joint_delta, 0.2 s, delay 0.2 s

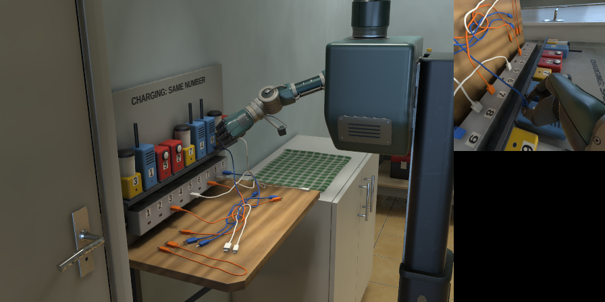R joints 56 78 -77 99 -47 24 54, 563 -295 180, 76 0 -65, -1 100 0, 0, tips 16 37 123, 17 57 125, 7 45 63, -10 43 56, -22 42 51. Torso joints 824. Base. Camera -146 1043 625, 43 -85 -29, -90 -44 -3

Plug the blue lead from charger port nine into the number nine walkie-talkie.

R504486504476501510496500t504535482i507465480m500500500r500500500l500500500 B500500500
